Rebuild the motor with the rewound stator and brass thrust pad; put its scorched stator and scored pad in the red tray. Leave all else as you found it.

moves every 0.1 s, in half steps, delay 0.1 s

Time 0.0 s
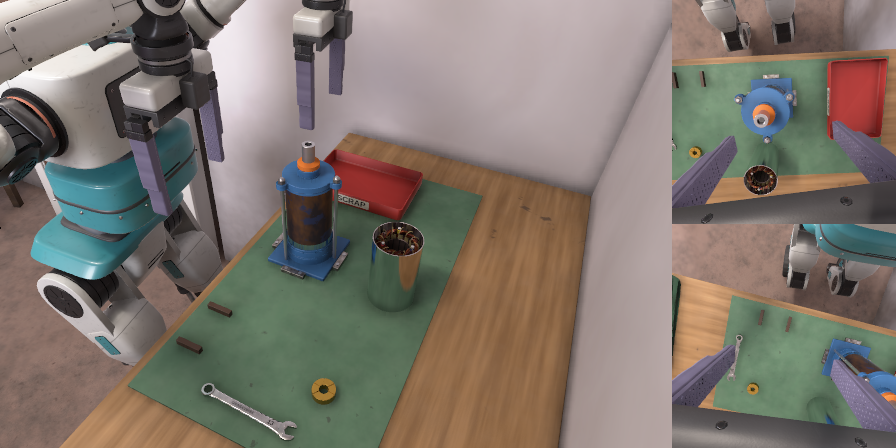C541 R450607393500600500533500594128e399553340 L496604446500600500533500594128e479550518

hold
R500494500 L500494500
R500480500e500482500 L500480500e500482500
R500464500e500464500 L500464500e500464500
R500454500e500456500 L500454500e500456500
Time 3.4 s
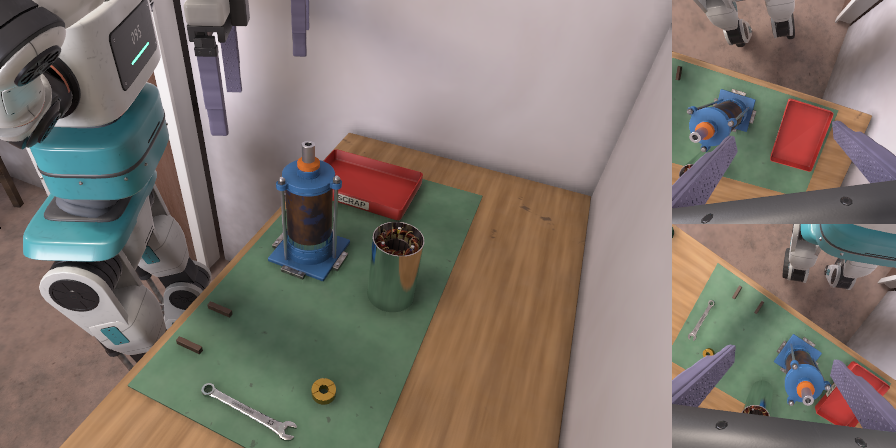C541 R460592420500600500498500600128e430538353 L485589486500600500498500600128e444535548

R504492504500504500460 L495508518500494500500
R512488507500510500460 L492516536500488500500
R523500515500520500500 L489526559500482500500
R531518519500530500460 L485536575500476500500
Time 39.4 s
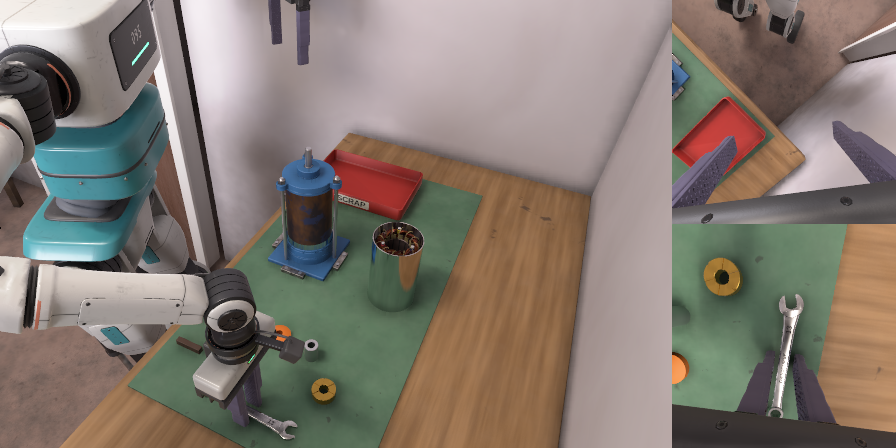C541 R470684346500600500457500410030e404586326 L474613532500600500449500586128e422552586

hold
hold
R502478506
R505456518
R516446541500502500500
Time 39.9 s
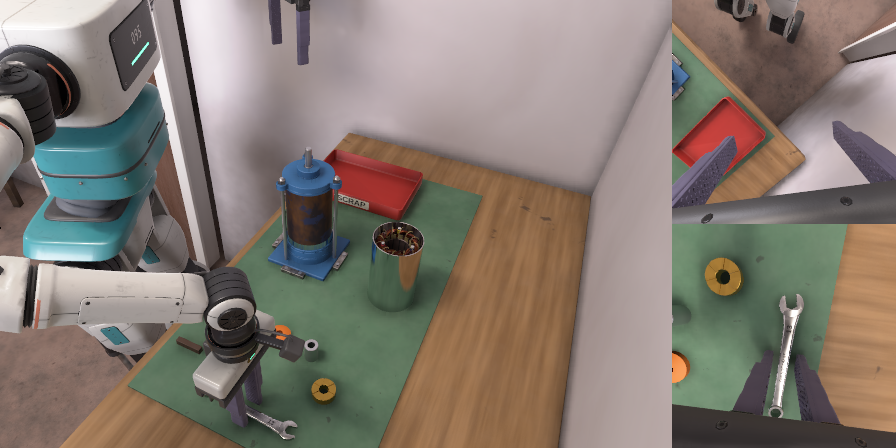C541 R471682347500600500457500410029e404586326 L474613532500600500449500586128e422552586

R525442563500504500500
R529442575500504500500e546488508
R531442577500504500500e555486512
R531442577500504502500e559488515
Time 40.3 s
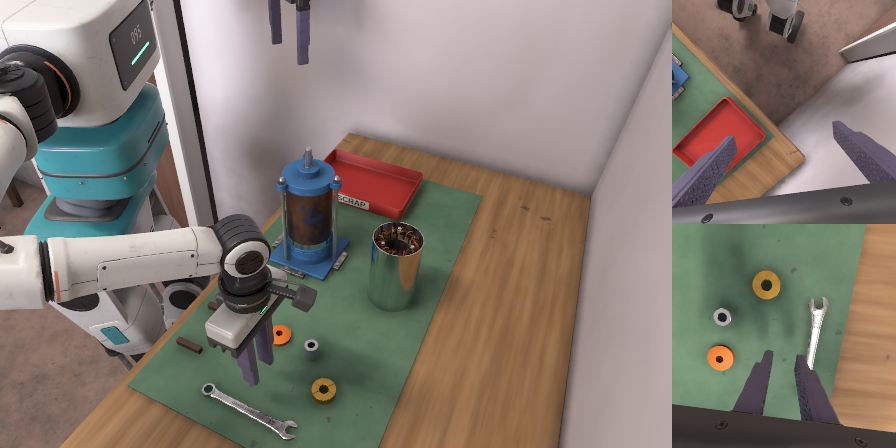C541 R475670359501600500455500411029e409585327 L474613532500600500449500586128e422552586

R530444579500504502500e559486521
R532442579500504500500
R530444579500504500500
R532444579
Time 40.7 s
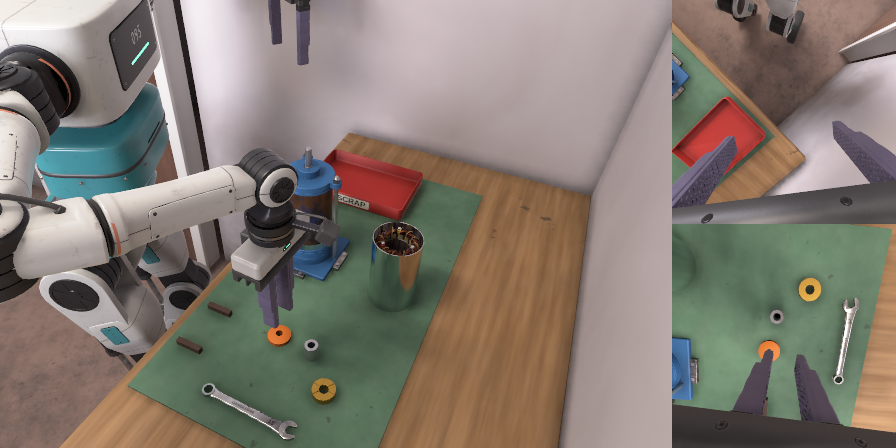C541 R482657377500600499452500412029e423581331 L474613532500600500449500586128e422552586

R531444577502504500497
R531442577
R529442577500504500500
R532442579500504500500e558464553
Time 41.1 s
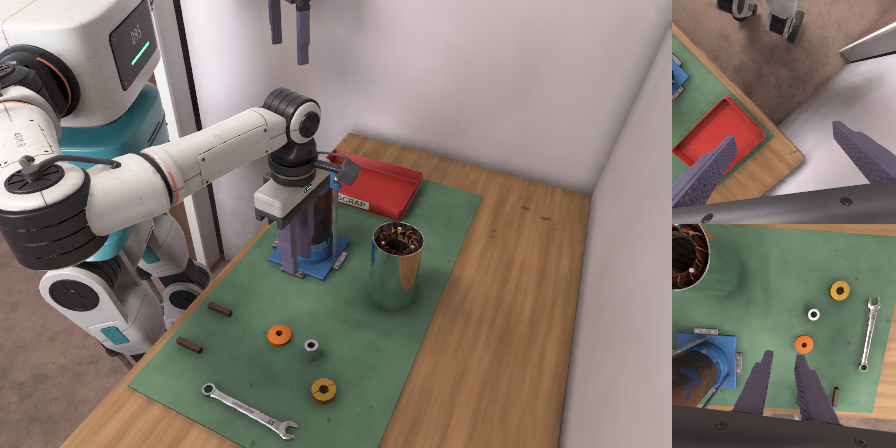C541 R489644394500600500450500414029e436577340 L474613532500600500449500586128e422552586

R532444579500504500500
R532446579500504500500
R532450581502504500500
R534460585502504500500
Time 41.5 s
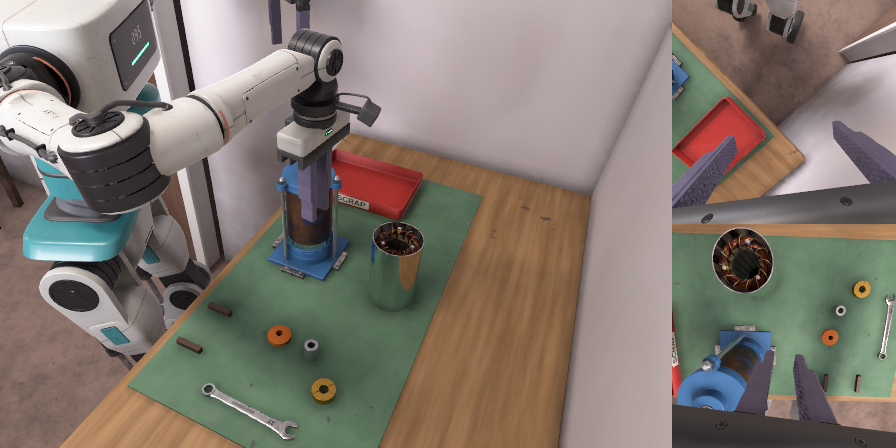C541 R495631411500600499447499415026e449570353 L474613532500600500449500586128e422552586

R532474585500504498500
R527486571
R520492551500502500500
R511496526502502500500
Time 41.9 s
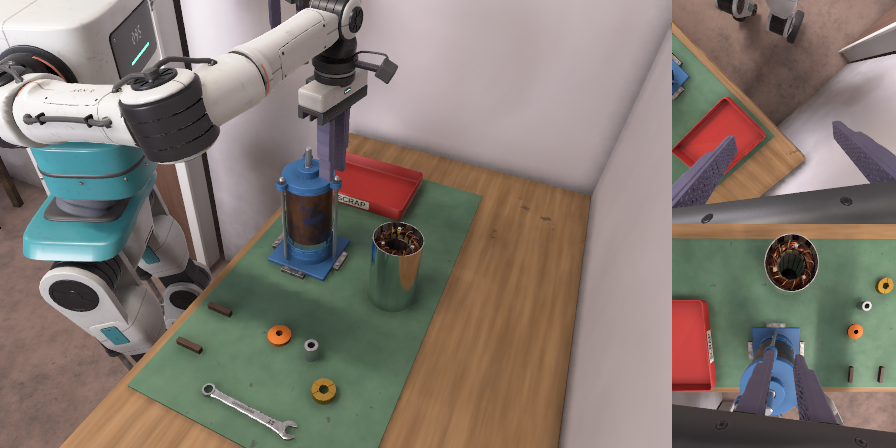C541 R502625429500600499445499417026e458566369 L474613533500600500449500586128e422552586

hold
hold
hold
R500520500500498500497
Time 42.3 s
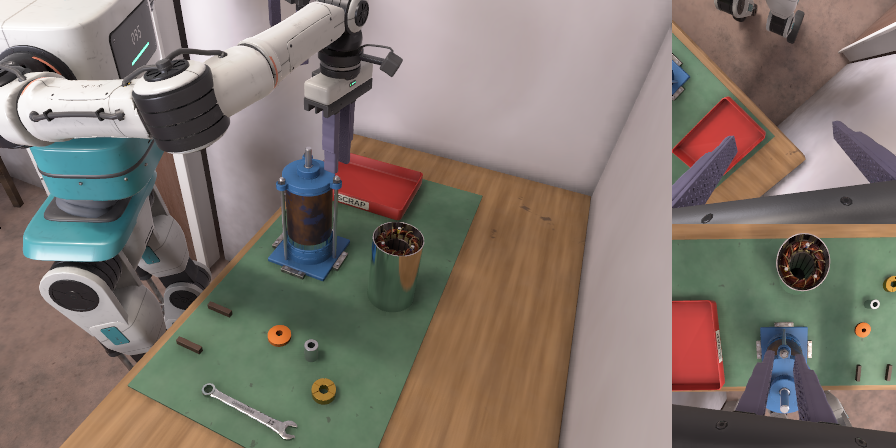C541 R503624432500600500444500417026e460565372 L474613532500600500449500586128e422552586

R500538500
R500538498
R500528498
R500518500
